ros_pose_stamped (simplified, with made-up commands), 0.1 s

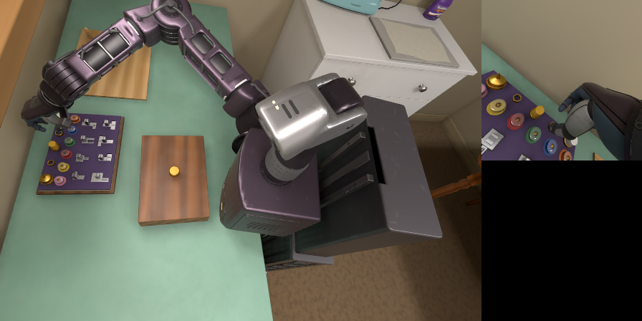R 584 -119 867, 1 0 -100, 98 18 1, 14, tips 13 21 104, 12 58 105, 5 37 61, -8 34 55, -18 33 49. Base. Camera 195 201 1490, -16 -47 -87, -97 -9 23
pose: {position: {x: 0.5843, y: -0.1194, z: 0.8673}, orientation: {x: 0.640, y: 0.768, z: 0.002, w: 0.004}}
gripper: {position: 0.0136}
thumb: {thumb_x: 0.0126, thumb_y: 0.0211, thumb_z: 0.1044}
index: {index_x: 0.0124, index_y: 0.0578, index_z: 0.1053}
middle: {middle_x: 0.0052, middle_y: 0.0369, middle_z: 0.0611}
ring: {ring_x: -0.0080, ring_y: 0.0342, ring_z: 0.0547}
little: {little_x: -0.0181, little_y: 0.0331, little_z: 0.0491}
base: {forward: 0.0000, left: 0.0000, turn_left: 0.000}

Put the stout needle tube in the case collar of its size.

pose: {position: {x: 0.5934, y: -0.1724, z: 0.8726}, orientation: {x: 0.640, y: 0.768, z: 0.001, w: 0.003}}
gripper: {position: 0.0135}
thumb: {thumb_x: 0.0123, thumb_y: 0.0205, thumb_z: 0.1040}
index: {index_x: 0.0125, index_y: 0.0569, index_z: 0.1053}
middle: {middle_x: 0.0052, middle_y: 0.0370, middle_z: 0.0614}
ring: {ring_x: -0.0080, ring_y: 0.0344, ring_z: 0.0548}
little: {little_x: -0.0180, little_y: 0.0331, little_z: 0.0492}
base: {forward: -0.0001, left: -0.0001, turn_left: 0.000}
